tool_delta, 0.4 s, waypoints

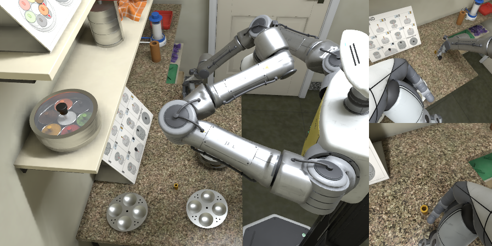R -27 1211 1160, -7 80 -60, -61 44 66, 16, tips 15 28 134, 17 74 135, 7 47 80, -11 43 71. L 244 758 856, 54 78 32, 84 -47 -29, 13, tips 15 -30 134, 16 -71 136, 7 -47 80, -11 -44 71. Base. Camera 2141, -3 77 64, 100 4 0

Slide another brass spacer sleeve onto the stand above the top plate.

R494548480477515454500t500501500i500499500m500500500r500500500 L500500500500500500501t500500500i500500500m500500500r500500500 B500500500
